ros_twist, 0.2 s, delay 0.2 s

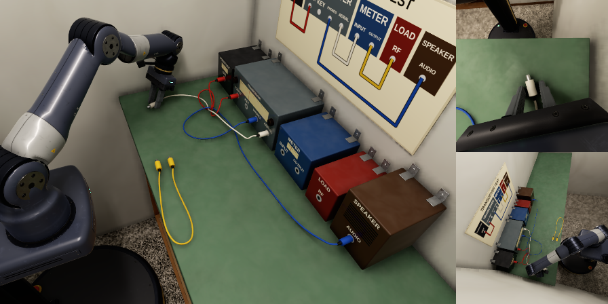R 454 373 15, -41 -15 -90, -34 94 -1, 31. Base. Camera 293 -584 730, 31 62 -72, 91 -41 4

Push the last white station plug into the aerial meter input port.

twist: {linear: {x: 0.001, y: 0.000, z: 0.002}, angular: {x: 0.00, y: 0.00, z: 0.00}}
gripper: {position: 0.000}
cmd_vel: {linear: {x: 0.000, y: 0.000}, angular: {z: 0.00}}
